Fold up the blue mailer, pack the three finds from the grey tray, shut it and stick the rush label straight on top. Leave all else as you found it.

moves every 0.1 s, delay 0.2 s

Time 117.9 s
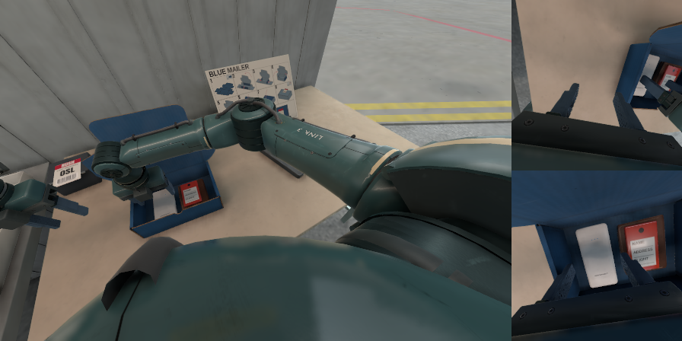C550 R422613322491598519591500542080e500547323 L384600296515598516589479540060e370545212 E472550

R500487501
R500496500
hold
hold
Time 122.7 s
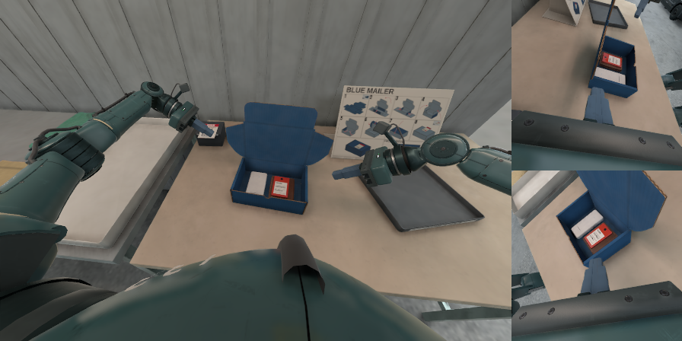C547 R559590334433568531552513584000e630546251 L461588378581557484483496402000e409555313 E511547

R520496540507486505500 L500500501
R515496537506488504500 L504500502
R502498532504492502500 L513501504
R490499526503496501500 L520501506
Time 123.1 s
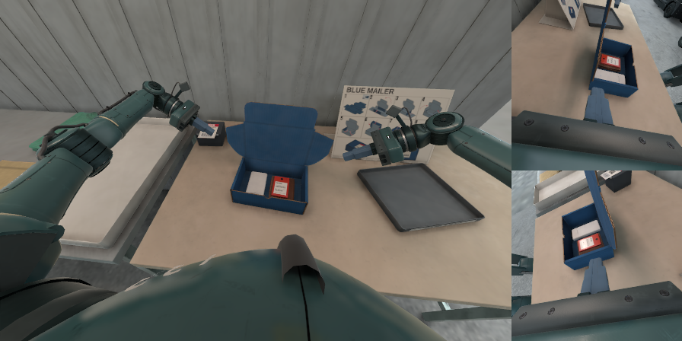C547 R570587351421558519527506596000e621552267 L461587379581555482480498402000e412555314 E511547

R491500515 L515500504
R497500505500500499500
hold
L499500500
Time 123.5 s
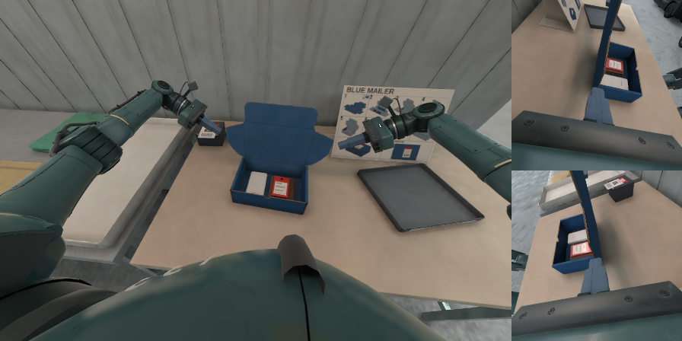C547 R569587362418555515519502598000e610553279 L467588381581556482480498402000e416555316 E511547

R498501500 L501501500e497497498
R492501499502501499500 L507500496502500500500
R486501497504501499500 L512499493504500499500
R485500495 L512500491
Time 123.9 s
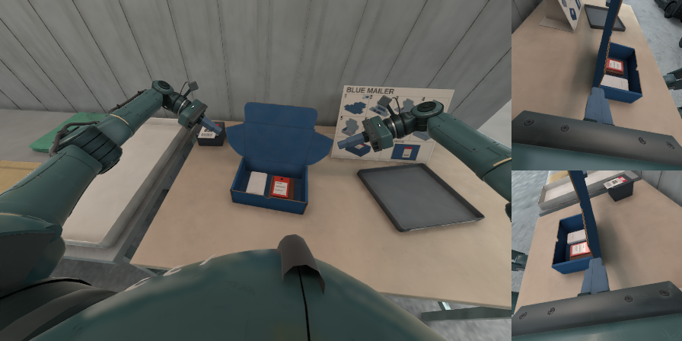C547 R569586362418556514519503598000e610553279 L468588381581556482480498402000e415554316 E511547

R487500494 L509501490
R490500491 L505500487
R488500487 L506500483500501500500
R485500484e509499490 L507500480
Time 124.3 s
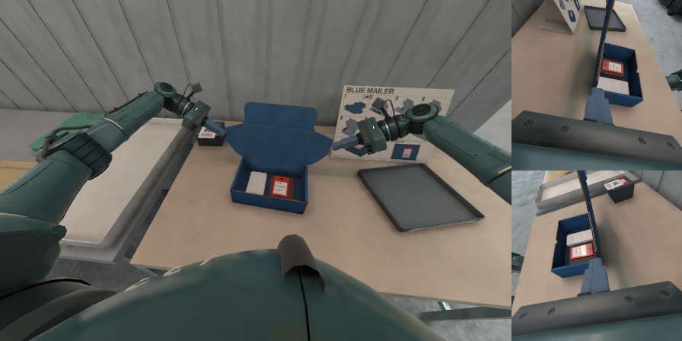C547 R564587360419556518521499598000e613554276 L471587377581556485481501402000e410556313 E511547

R482500483e509498489 L509500478
R477501482 L513501477
R474502483 L516502476
R472503487 L521502477
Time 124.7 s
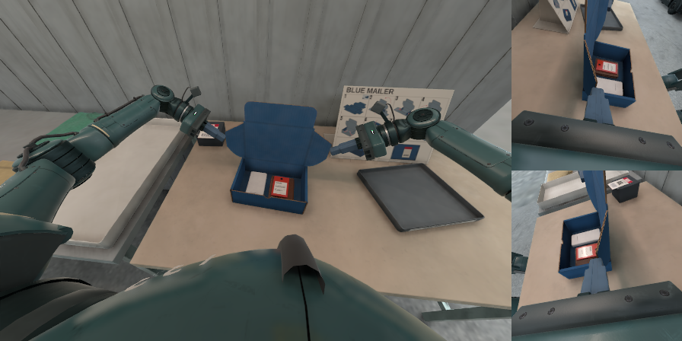C547 R559587354419556518521499598000e618554271 L473587370581556485481501402000e403558308 E511547

R470502493 L526502481
R469502500 L529502488
R474501506500500500520 L526501495500500500520
R495500506 L508500504
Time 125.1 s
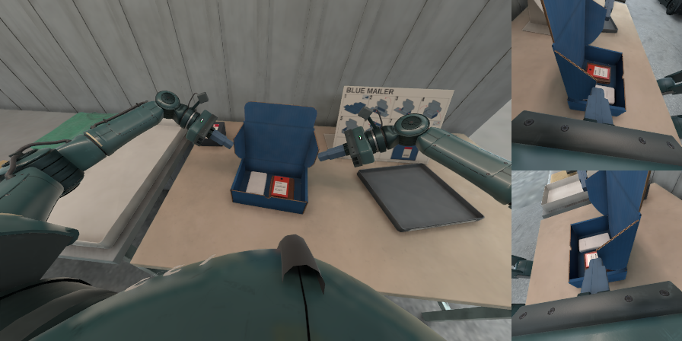C547 R548587349419556517520499598000e619555269 L481587360581556484480501402000e399560304 E511547

R516500504500500500540e502496499 L487500511500500500540e500495502
R530500504e505496496 L474500516
R534500507500500500537e503498497 L471500519500500500536
R532500513e498499504 L476500524
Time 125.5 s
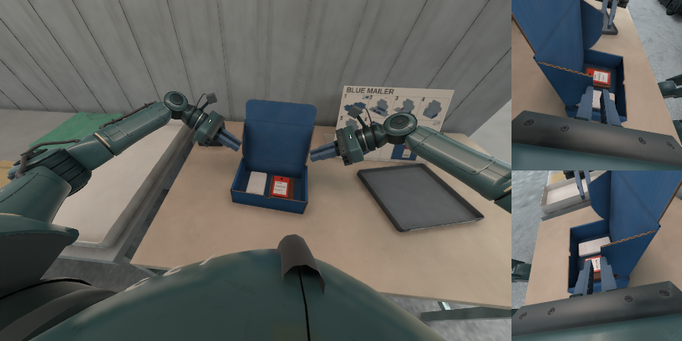C547 R545587350419556517520499598018e617555271 L485588361581556484480501402018e401560306 E511547

R525500519500500500523e492498511 L485500527500500500522
R510500521 L500500523
R495500519500500500510 L512500515500500500509
R483500512 L520500504
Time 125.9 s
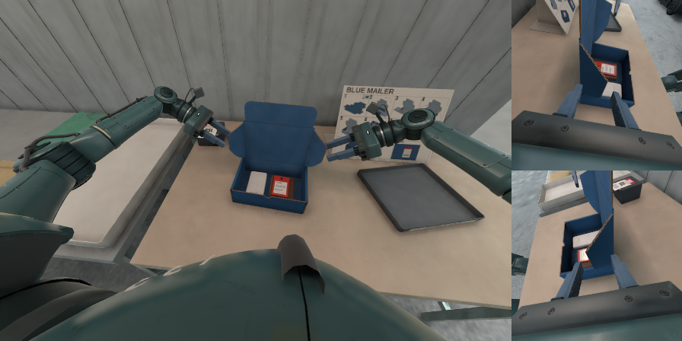C547 R558587356419556517520499598054e616554273 L474588371581556484480501402054e405558309 E511547

R476500506 L524500496
R473501502 L526500492
R473500502500500500493 L526500491500500500493
R473500503 L526500493
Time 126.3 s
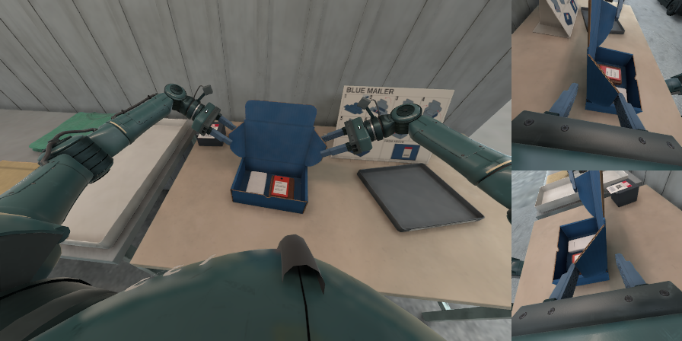C547 R552587361419556517520499598064e611555278 L482588374581556484480501402063e411558312 E511547

R476500505500500500460e491498509 L524500495500500500460
R485500505500500500460 L515500498500500500460
R492500504500500500461 L508500500500500500462
R498501504 L503501503
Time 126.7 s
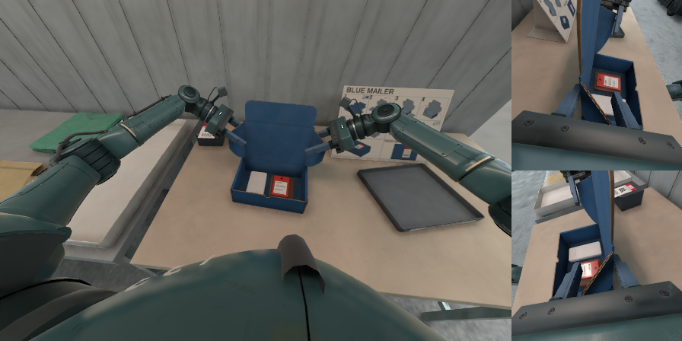C547 R541587363419556517520499598048e607555282 L493587371581556484480501402047e414560313 E511547

R498501503 L504501503
R498500503 L503501502e503496503
R497501502 L504501500500501499495
R496501502 L504501500
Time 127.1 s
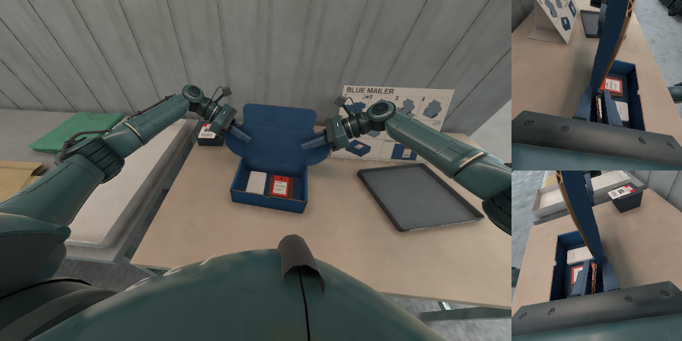C547 R540587365419556518521499598014e606554283 L495587372581556485481501402013e415559314 E511547

R496501502 L505501500
R496501502500499501492 L505501499499501500492
hold
hold
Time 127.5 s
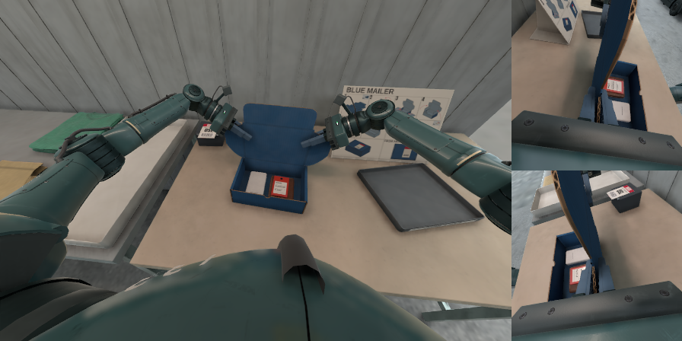C547 R540586366420557518521499598008e605554284 L495587373581556485481502402007e416558315 E511547

hold
hold
hold
R497502499499500501516 L504502498500502499516
hold
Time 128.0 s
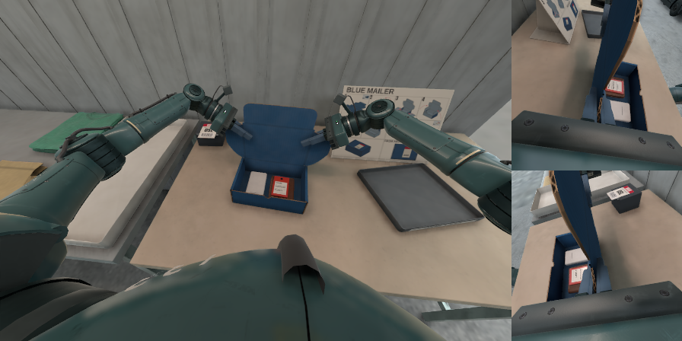C547 R540586366419557518520498598003e605554284 L496587373581556485481501402002e416558315 E511547

hold
hold
R501503500 L498502500
R513502498 L486502502
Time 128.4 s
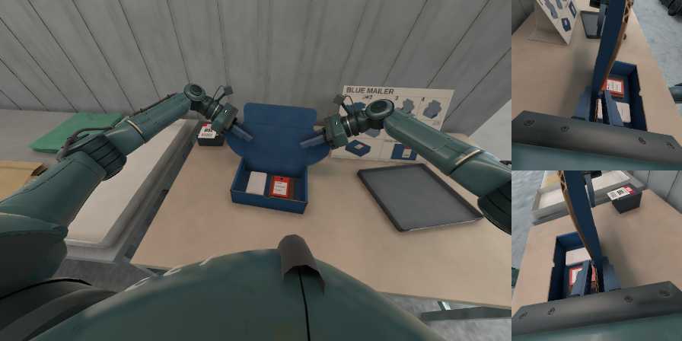C547 R539586366419556518520499598019e604554284 L496587373581556484480501402018e417558315 E511547

R528503495500499500500 L471503506500499500500
R537501494501499501500 L462500507501499499500
R540500493e514497487 L459499507
R541500493501500500500 L458501508501500500500
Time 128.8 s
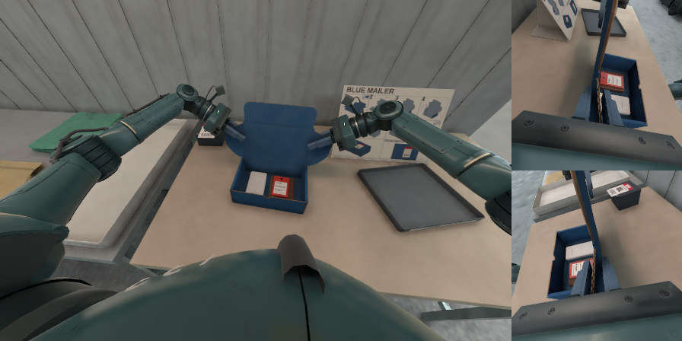C547 R547587364419557517519499598019e606554282 L488588374581556485480502402018e414558314 E511547

R539500494502499500482 L460500508501499500482
R533500497 L467500509
R524500500 L477500509
R513500502 L489500505
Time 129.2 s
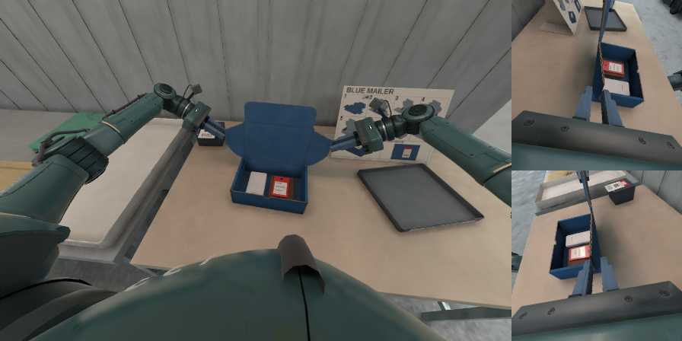C547 R564587361419556518519497598011e612554277 L470588377582556487482503402012e409557312 E511547

hold
L500500500
hold
hold
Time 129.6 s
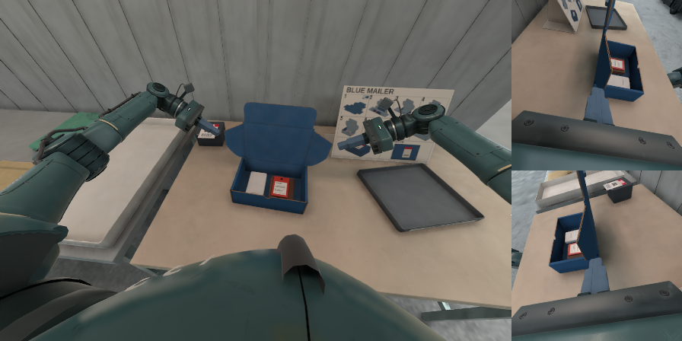C547 R569587362419556517519497598000e612554277 L466588379582556486481503402000e410556312 E511547

hold
R494500494498500500500 L504500495499500500500
R488500488497500500500 L508500490497501500500
R487500488497500500500 L510500489e494500497
R488500492 L511500491498500501500
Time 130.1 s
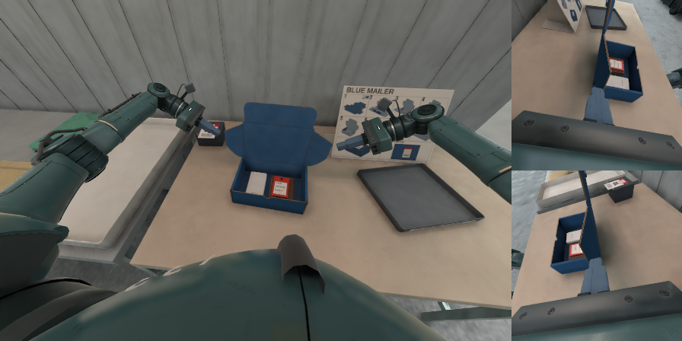C547 R567587360419556516519498598000e613554277 L467588378582556486481502402000e409557312 E511547

R488500497 L510500494
R490500499e501497500 L509500495
R491500496 L507500492
R492500492 L505501487
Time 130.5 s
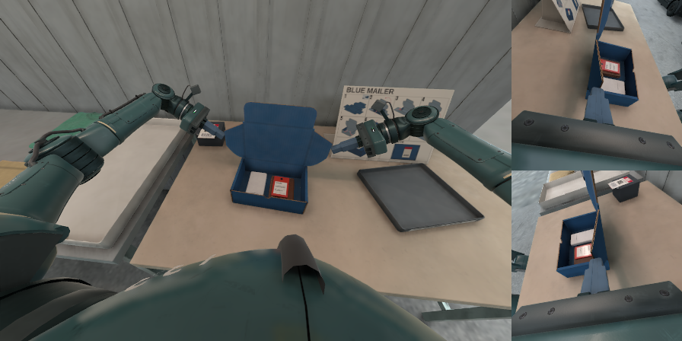C547 R562587357419556515519500598000e614555274 L471588374581556484481499402000e407557311 E511547

R490501490 L506501483
R487500489 L508501482
R482500489 L512500482
R478500490 L516500482
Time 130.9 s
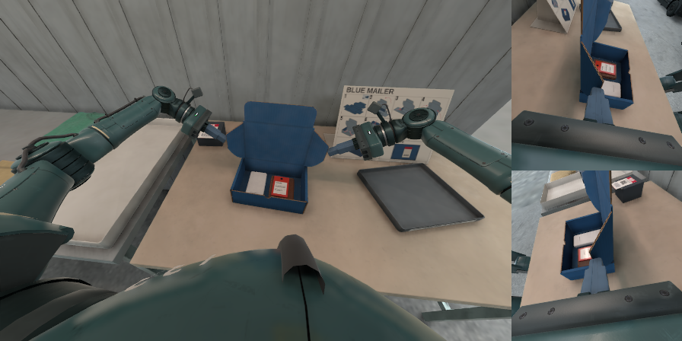C547 R558587354419556515519500598000e616554272 L474587368581556484481499402000e403558308 E511547

R476500492 L520500484
R474500496 L522500486
R474500501 L524500491e504500503
R475500505 L525500496e508499506
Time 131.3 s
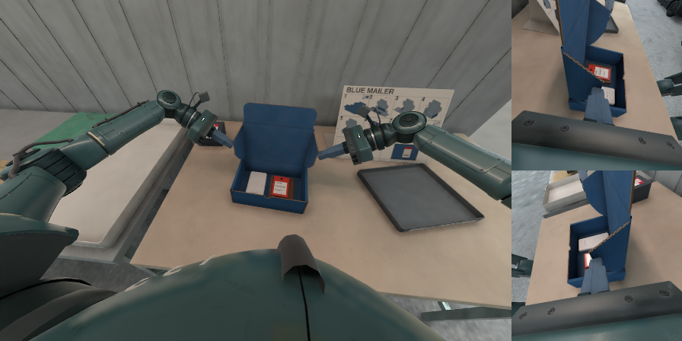C547 R548587350419556515519500598000e618555271 L482587361581556484481499402000e400560305 E511547

R479500509 L524499500
R482500510 L520499502
R490500506 L512499502
R498499501 L503500501
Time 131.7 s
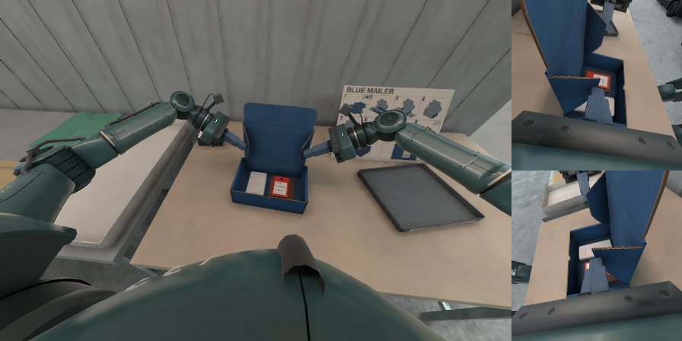C547 R538587353419556515519500598000e614556275 L492588359581556484481499402000e403560307 E511547

R509500495500501500500e507496494 L490500498
R518500490 L478501497
R525500490 L472501500
R528500492 L472501504
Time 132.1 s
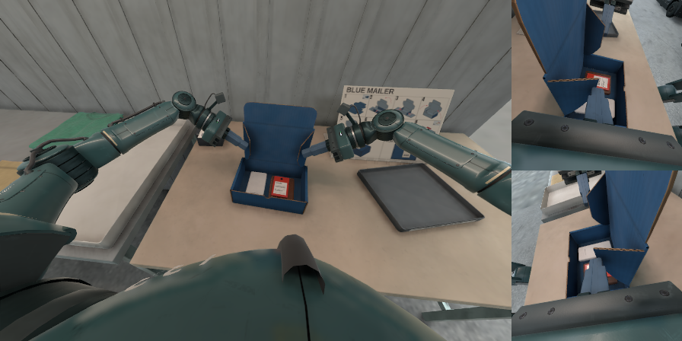C547 R539587352419556516519500598000e613555276 L490587359581556484481499402000e404560307 E511547

R530500496 L471500508
R531501499500500500540 L471500510500500500540
R530500503 L474500514
R528500508500499500540e499496504 L478500519500500500540
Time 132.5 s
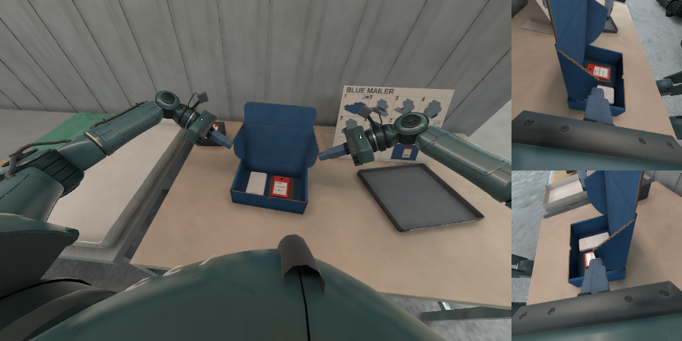C547 R551587349419556516520500598000e618555269 L478587361581556484481499402000e399559304 E511547

R523501516499499500540e493496510 L485500523500500500540
R517501522500500500539e488497517 L491501526500500500540
R510501524 L499501526
R505500522 L504500523
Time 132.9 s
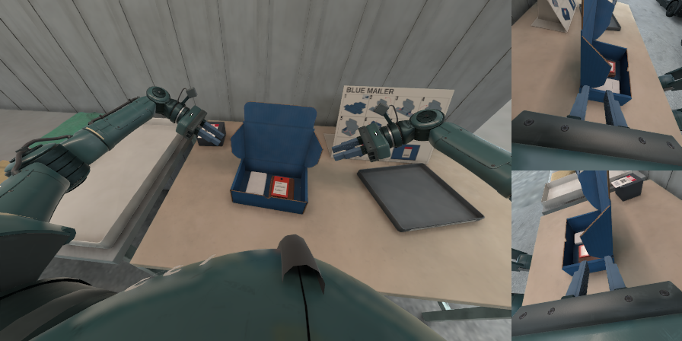C547 R563587354419556515519501598033e618554270 L469587370581556484481499402031e401558306 E511547

R502500513 L504500513
R500500505
hold
L500500500500500500500
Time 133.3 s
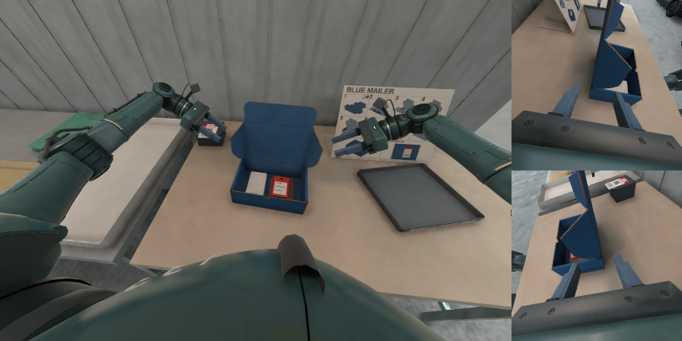C547 R565587361419556515519500598058e612553278 L470588378581556484481499402057e411556313 E511547

hold
hold
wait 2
R488500502499500500500 L511500498
R475500504498500500505 L523500495499500500506e502500501
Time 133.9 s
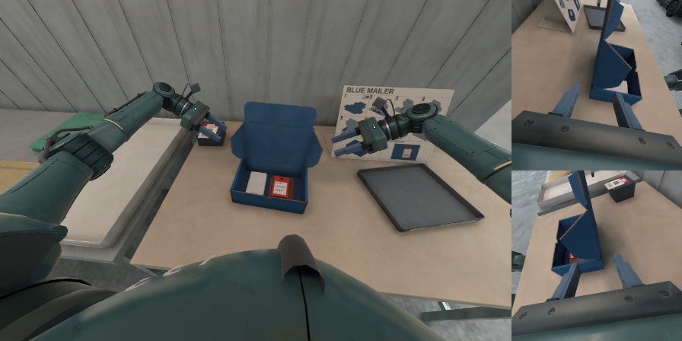C547 R565587361419556516519500598058e612553278 L470588378581556484481500402057e411556313 E511547

R468500504 L528500492
R469500503 L527500491499500500500
R471500501 L526501490
R472500502500500501493 L526500491500500500493
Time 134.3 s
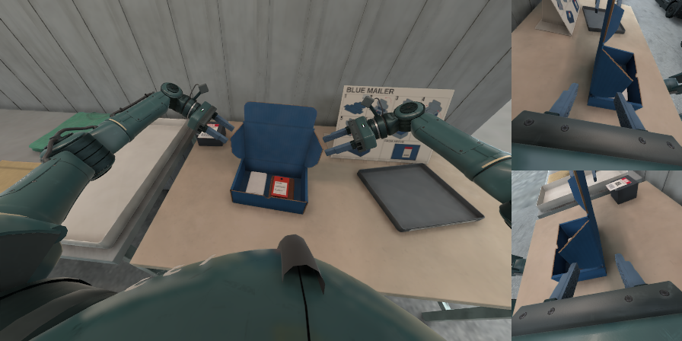C547 R556587363419556515519502598063e609554280 L478587376581556483481499402063e412557313 E511547

R473500504e491499508 L527499493
R475500505500500500460 L526500495500500500460
R484499505500500500460 L517501498500500500460
R493500504500500500462 L508501501500499500461
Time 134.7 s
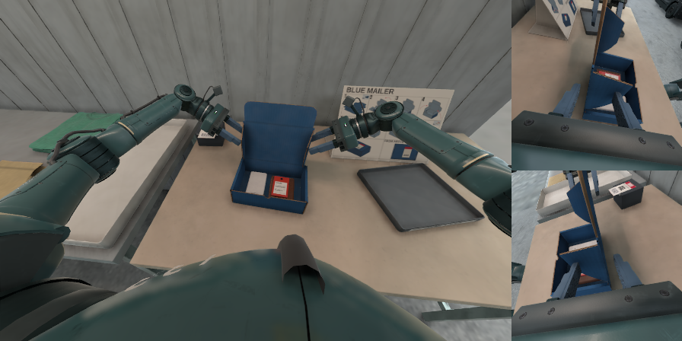C547 R544587364418556514519502598057e606555283 L490588372581556483481498402056e414559314 E511547

R498500504 L504500502
R498500504 L503500502500500500500
R498500503 L503500502
R498500503500500500496 L503500502
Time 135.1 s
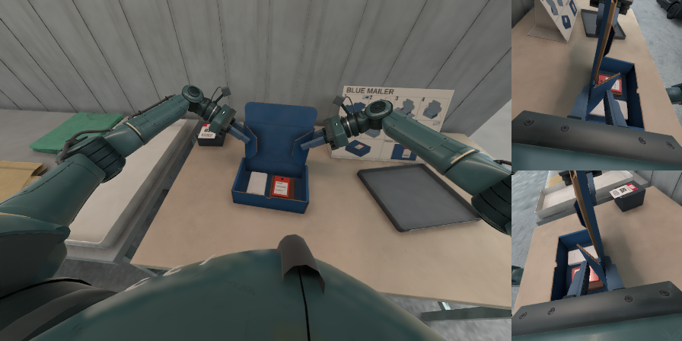C547 R539587366418556514519502598021e603555285 L494588372581556484481498402021e416559314 E511547

R499500503 L503500502
R498500502 L503500501
hold
R498500501
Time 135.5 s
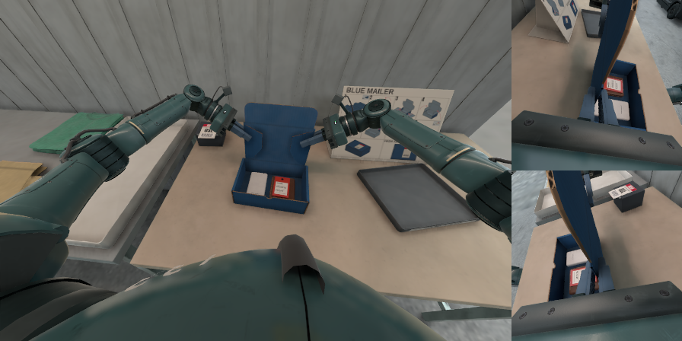C547 R539587367418556514518502598008e601554286 L495588373581556483481498402008e418559315 E511547

L502500500500500500495
hold
hold
hold
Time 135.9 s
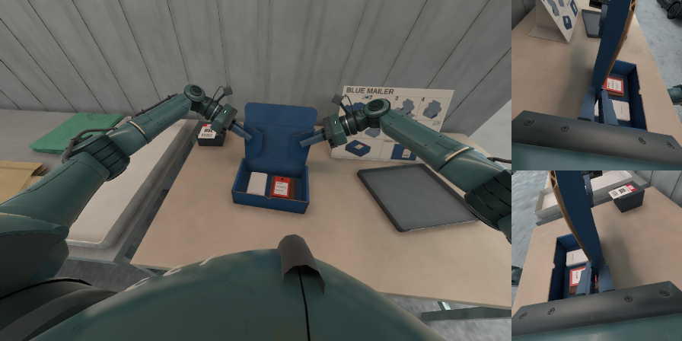C547 R539587367418556514518502598008e601554287 L495588374581556484482498402006e418559315 E511547

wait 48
R498500500500501500512
hold
hold
hold
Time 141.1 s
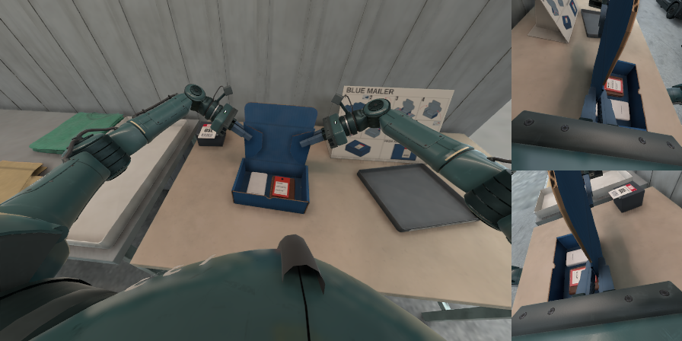C547 R539587367418556514518502598010e601554287 L495588374581556483481498402005e418559315 E511547

R507501497501500500526 L501500499501500500500
R519501491503499500500 L502500496503499499500
R532499485506499498500 L501500493507499498500
R540494483509500496500e532495473 L500501490511499498500
